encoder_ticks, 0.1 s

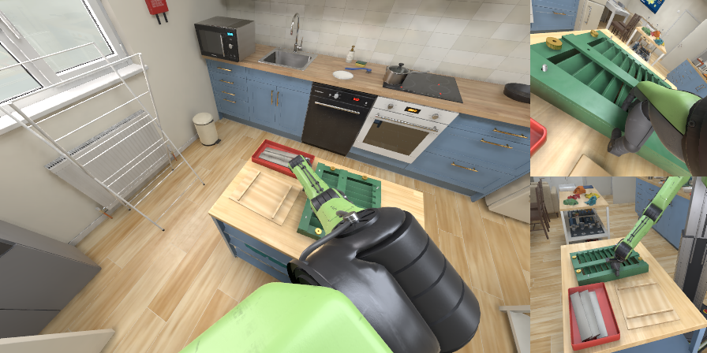R joints 22 30 46 -96 128, 371 -521 37, 1 0 -100, -84 -54 -1, 22, tips 16 21 107, 17 71 107, 6 44 67, -10 41 59. Torso joints 903. Base. Head -35 52. Camera 112 -43 802, 51 -35 -79, -57 -82 0
2301,2394,2573,953,3509,22,16,21,107,17,71,107,6,44,67,-10,41,59,903,0,0,2048,1651,2639

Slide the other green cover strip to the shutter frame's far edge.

2298,2396,2582,946,3509,7,17,27,105,18,65,105,6,44,64,-10,42,57,903,0,0,2048,1652,2639
